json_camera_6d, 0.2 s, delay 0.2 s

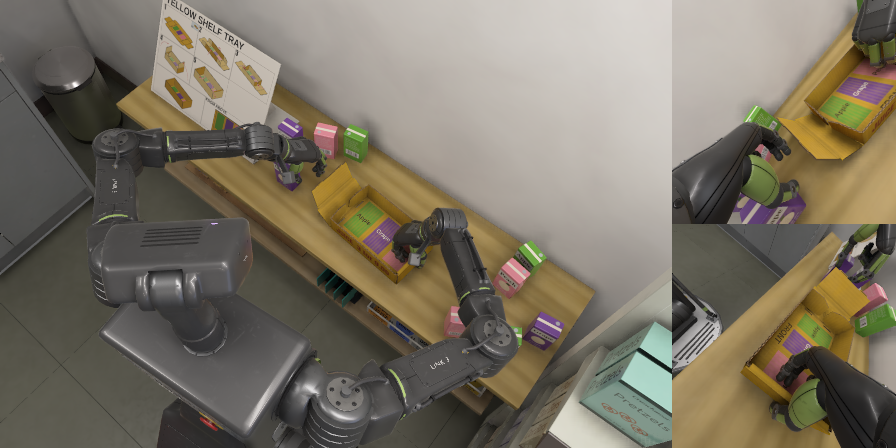R 186 89 1418, 19 62 76, -75 -41 52, 29, tips 15 24 124, 24 68 126, 6 69 125, -10 40 66, -21 40 60. L -71 -125 1458, 1 47 88, -86 45 -23, 36, tips 15 -21 124, 24 -72 125, 6 -72 125, -10 -40 66, -21 -39 60. Base. Camera 2116, -1 -47 -88
{"right": {"position": [0.186, 0.089, 1.418], "rotation": [-0.631, 0.668, -0.395, -0.754, -0.405, 0.518], "gripper": 0.029, "thumb": [0.015, 0.024, 0.124], "index": [0.024, 0.068, 0.126], "middle": [0.006, 0.069, 0.125], "ring": [-0.010, 0.040, 0.066], "little": [-0.021, 0.040, 0.060]}, "left": {"position": [-0.071, -0.125, 1.458], "rotation": [0.505, 0.759, -0.410, -0.863, 0.449, -0.232], "gripper": 0.036, "thumb": [0.015, -0.021, 0.124], "index": [0.024, -0.072, 0.125], "middle": [0.006, -0.072, 0.125], "ring": [-0.010, -0.040, 0.066], "little": [-0.021, -0.039, 0.060]}, "base": [0.000, 0.000, 0.000]}

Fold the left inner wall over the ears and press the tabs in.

{"right": {"position": [0.186, 0.092, 1.421], "rotation": [-0.630, 0.667, -0.399, -0.754, -0.400, 0.522], "gripper": 0.035, "thumb": [0.015, 0.024, 0.124], "index": [0.024, 0.075, 0.127], "middle": [0.007, 0.073, 0.127], "ring": [-0.010, 0.040, 0.066], "little": [-0.021, 0.040, 0.060]}, "left": {"position": [-0.041, -0.101, 1.451], "rotation": [0.243, 0.855, -0.458, -0.970, 0.225, -0.095], "gripper": 0.036, "thumb": [0.015, -0.021, 0.124], "index": [0.024, -0.073, 0.125], "middle": [0.006, -0.072, 0.125], "ring": [-0.010, -0.041, 0.066], "little": [-0.021, -0.039, 0.059]}, "base": [0.000, 0.000, 0.000]}
